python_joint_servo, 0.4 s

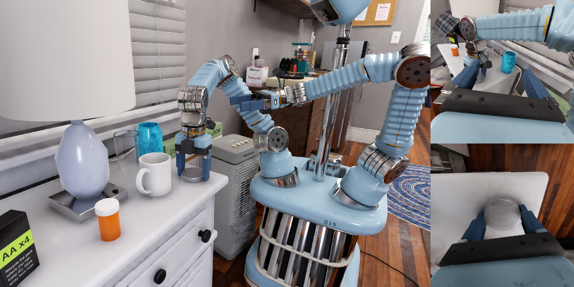R joints 33 20 44 96 -35 75 10, 500 -281 669, 0 0 -100, -17 99 0, 72. L joints -30 23 54 126 56 -56 118, 308 -239 855, 72 -69 -11, -69 -72 0, 94. Torso joints 230. Camera 1058 130 1014, -80 -49 -34, -53 85 2
right.servo_j([0.584, 0.356, 0.760, 1.667, -0.610, 1.316, 0.168])
right.gripper.move(0.072)
left.servo_j([-0.516, 0.407, 0.944, 2.191, 0.981, -0.986, 2.055])
left.gripper.move(0.094)
torso.move(0.230)

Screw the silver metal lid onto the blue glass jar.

right.servo_j([0.592, 0.331, 0.774, 1.643, -0.589, 1.356, 0.103])
right.gripper.move(0.062)
